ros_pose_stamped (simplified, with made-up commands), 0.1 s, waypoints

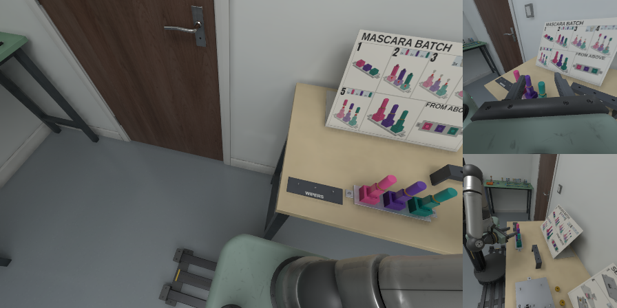R 281 -317 1044, 75 64 -18, 65 -76 0, 60. Base. Camera -1 169 1458, 51 14 -85, 27 -96 0
pose: {position: {x: 0.2805, y: -0.3167, z: 1.0444}, orientation: {x: -0.720, y: -0.264, z: -0.602, w: 0.221}}
gripper: {position: 0.0602}
base: {forward: 0.0000, left: 0.0000, turn_left: 0.000}

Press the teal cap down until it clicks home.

finished: true
